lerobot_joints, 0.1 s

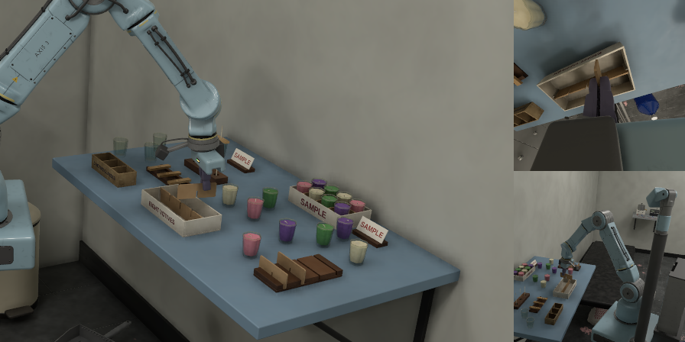R joints 6 30 -3 111 -4 37 -27, 553 -65 97, 14 0 -99, 8 -100 1, 2. Torso joints 516. Base. Camera 20 -1760 806, 34 87 -35, 94 -32 11
{"j1.pos": 5.7, "j2.pos": 29.6, "j3.pos": -3.0, "j4.pos": 110.6, "j5.pos": -4.1, "j6.pos": 37.0, "j7.pos": -26.7, "grip.pos": 2, "t1.pos": 516.1, "forward.pos": 0.0, "left.pos": 0.0, "turn_left.pos": 0.0}

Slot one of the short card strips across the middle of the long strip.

{"j1.pos": 5.4, "j2.pos": 27.9, "j3.pos": 0.3, "j4.pos": 114.2, "j5.pos": -4.8, "j6.pos": 35.4, "j7.pos": -30.9, "grip.pos": 0, "t1.pos": 516.1, "forward.pos": -0.2, "left.pos": 0.0, "turn_left.pos": 0.0}
